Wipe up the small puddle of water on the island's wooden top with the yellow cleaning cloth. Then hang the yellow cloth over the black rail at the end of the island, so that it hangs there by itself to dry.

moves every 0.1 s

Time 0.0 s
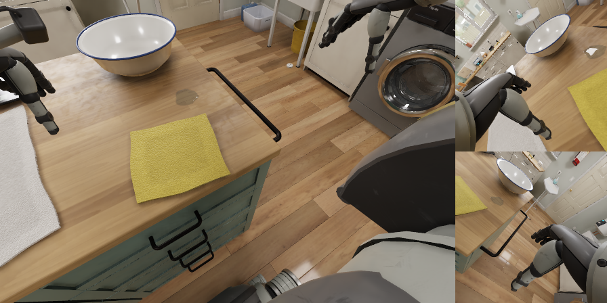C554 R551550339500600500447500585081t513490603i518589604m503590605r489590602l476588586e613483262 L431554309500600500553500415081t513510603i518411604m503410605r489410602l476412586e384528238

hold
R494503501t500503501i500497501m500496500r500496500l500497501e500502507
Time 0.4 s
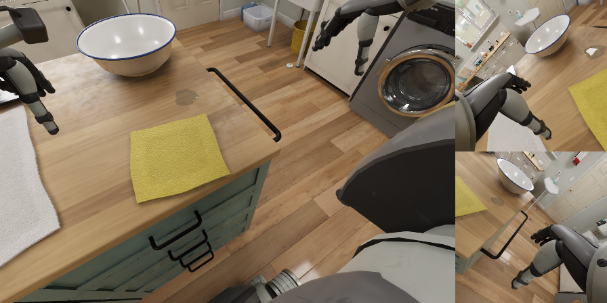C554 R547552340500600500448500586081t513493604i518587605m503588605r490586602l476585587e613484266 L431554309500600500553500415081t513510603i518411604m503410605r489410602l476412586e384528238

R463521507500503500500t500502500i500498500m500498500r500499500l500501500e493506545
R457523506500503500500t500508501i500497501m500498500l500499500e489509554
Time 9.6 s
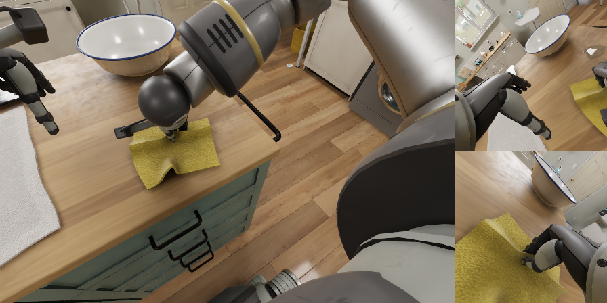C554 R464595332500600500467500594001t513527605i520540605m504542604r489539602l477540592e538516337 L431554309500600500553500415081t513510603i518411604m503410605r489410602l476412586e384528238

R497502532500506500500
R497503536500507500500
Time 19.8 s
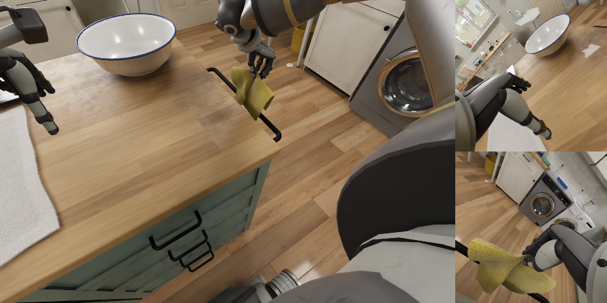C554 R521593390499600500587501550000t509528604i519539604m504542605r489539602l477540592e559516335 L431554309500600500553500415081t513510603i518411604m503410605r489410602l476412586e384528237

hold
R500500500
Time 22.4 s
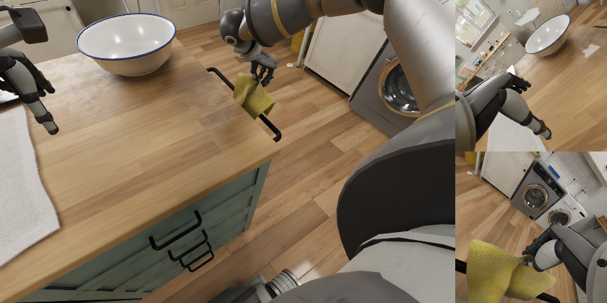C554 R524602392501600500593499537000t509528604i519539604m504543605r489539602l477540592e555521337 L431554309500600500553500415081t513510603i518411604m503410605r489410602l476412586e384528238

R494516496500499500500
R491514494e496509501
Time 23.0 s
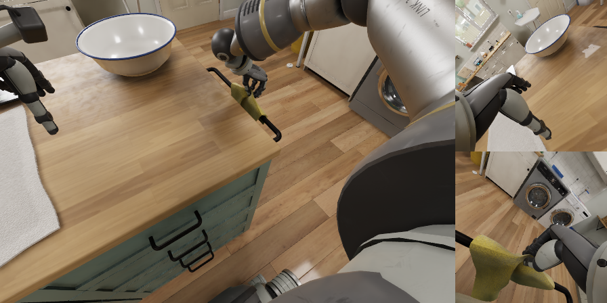C554 R519609389500600500592500539000t509528604i519539604m504543605r489539602l477540592e551525337 L431553309500600500553500415081t513510603i518411604m503410605r489410602l476412586e384528238

R496504498
hold
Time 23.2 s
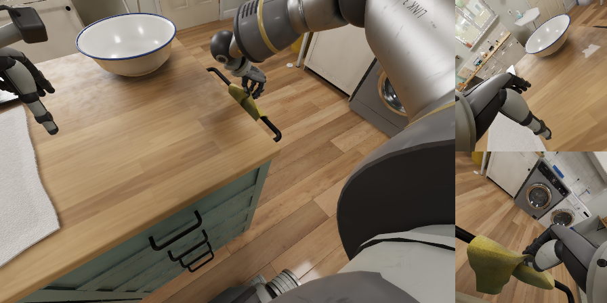C554 R518610388500600500592500540000t509528604i519539604m504543605r489539602l477540592e550525337 L431553309500600500553500415081t513510603i518411604m503410605r489410602l476412586e384528238

hold
hold
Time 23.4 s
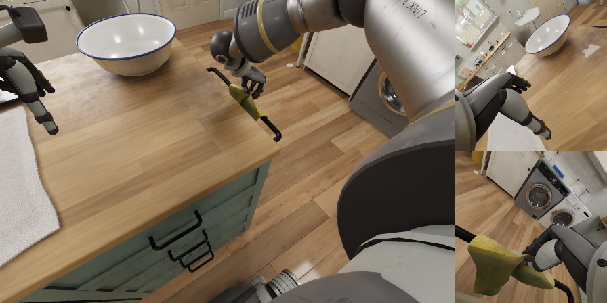C554 R518610388500600500592500540000t509528604i519539604m504543605r489539602l477540592e550525338 L431553309500600500553500415081t513510603i518411604m503410605r489410602l476412586e384528238

hold
hold
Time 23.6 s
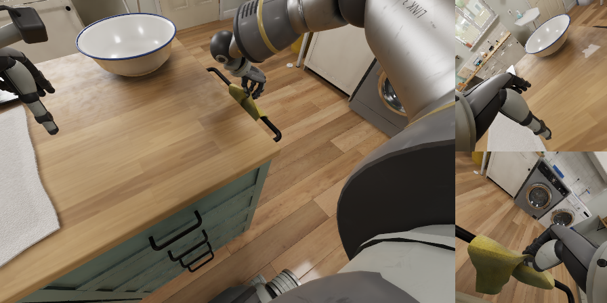C554 R518610388500600500592500540000t509528604i519539604m504543605r489539602l477540592e550525337 L431553309500600500553500415081t513510603i518411604m503410605r489410602l476412586e384528238

hold
hold
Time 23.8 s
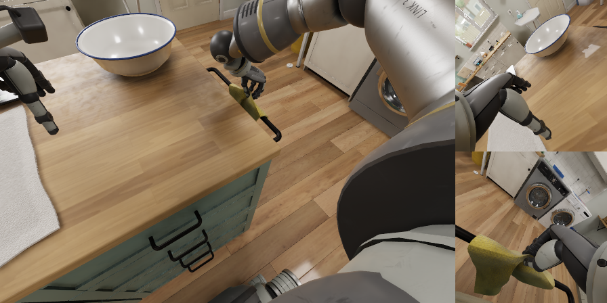C554 R518610388500600500592500540000t509528604i519539604m504543605r489539602l477540592e550525337 L431553309500600500553500415081t513510603i518411604m503410605r489410602l476412586e384528238

hold
hold
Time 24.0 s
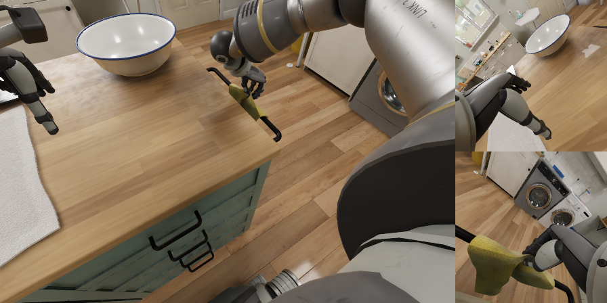C554 R518610388500600500592500540000t509528604i519539604m504543605r489539602l477540592e550525337 L431553309500600500553500415081t513510603i518411604m503410605r489410602l476412586e384528238

hold
R499502500
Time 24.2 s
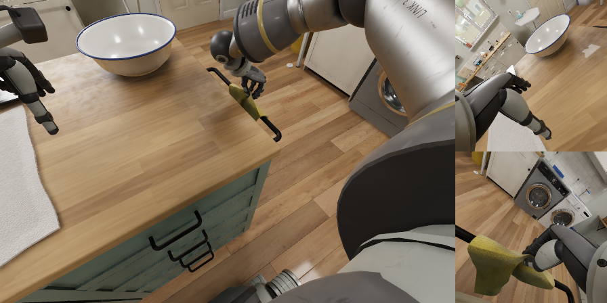C554 R518610388500600500592500540000t509528604i519539604m504543605r489539602l477540592e550525338 L431553309500600500553500415081t513510603i518411604m503410605r489410602l476412586e384528238

R499504500
R499506499
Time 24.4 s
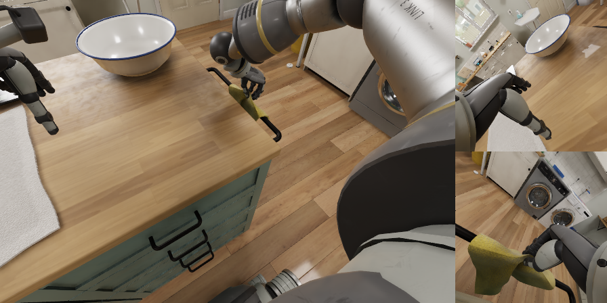C554 R518611388500600500592500540000t509528604i519539604m504543605r489539602l477540592e550526338 L431553309500600500553500415081t513510603i518411604m503410605r489410602l476412586e384528238

R500506499
R500506500
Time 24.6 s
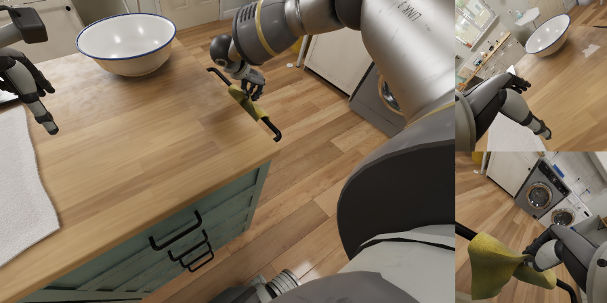C554 R517612388500600500592500540000t509528604i519539604m504542605r489539602l477540592e549526338 L431553309500600500553500415081t513510603i518411604m503410605r489410602l476412586e384528238

R500506500
R500507500
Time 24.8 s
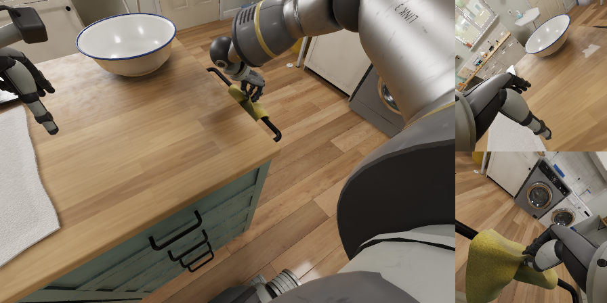C554 R517613388500600500592500540000t509528604i519539604m504542605r489539602l477540592e549527338 L431553309500600500553500415081t513510603i518411604m503410605r489410602l476412586e384528238

R501507500
R500500500
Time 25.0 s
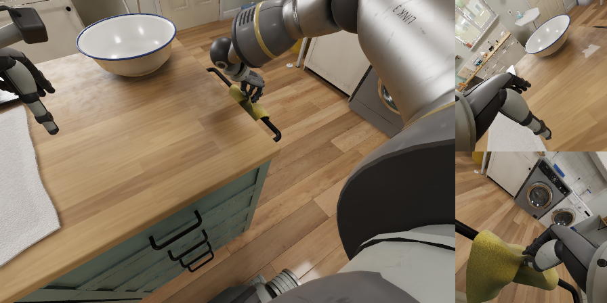C554 R517613388500600500592500540000t509528604i519539604m504542604r489539602l477540592e548527338 L431554309500600500553500415081t513510603i518411604m503410605r489410602l476412586e384528238

hold
hold
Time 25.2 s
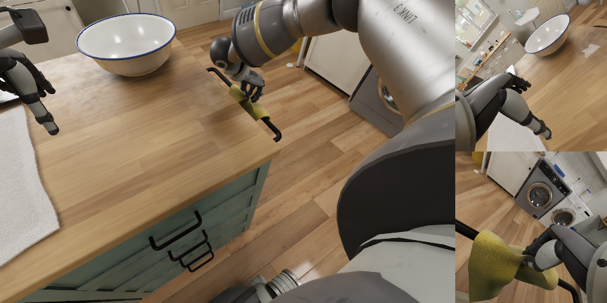C554 R517613388500600500592500540000t509528604i519539604m504542604r489539602l477540592e549527338 L431554309500600500553500415081t513510603i518411604m503410605r489410602l476412586e384528238

hold
hold
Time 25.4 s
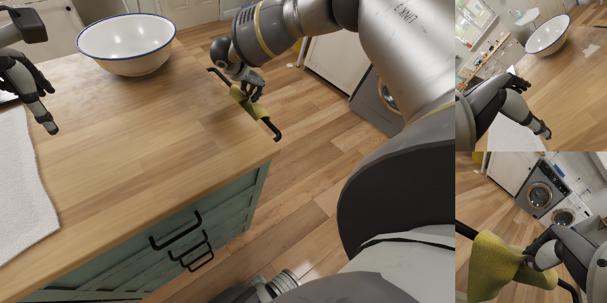C554 R517613388500600500592500540000t509528604i519539604m504542604r489539602l477540592e549527338 L431553309500600500553500415081t513510603i518411604m503410605r489410602l476412586e384528238

hold
hold
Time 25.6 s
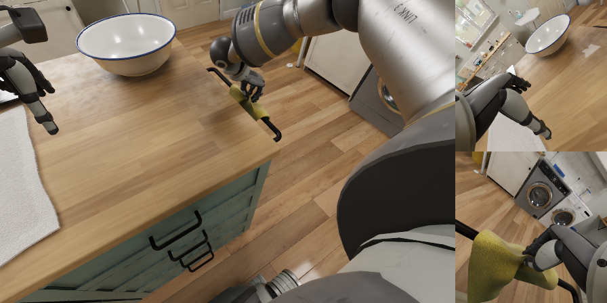C554 R517613388500600500592500540000t509528604i519539604m504542604r489539602l477540592e549527338 L431553309500600500553500415081t513510603i518411604m503410605r489410602l476412586e384528238

hold
hold
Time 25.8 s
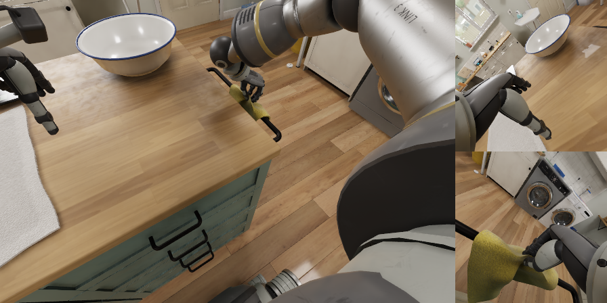C554 R517613388500600500592500540000t509528604i519539604m504542604r489539602l477540592e549527338 L431553309500600500553500415081t513510603i518411604m503410605r489410602l476412586e384528238

hold
hold
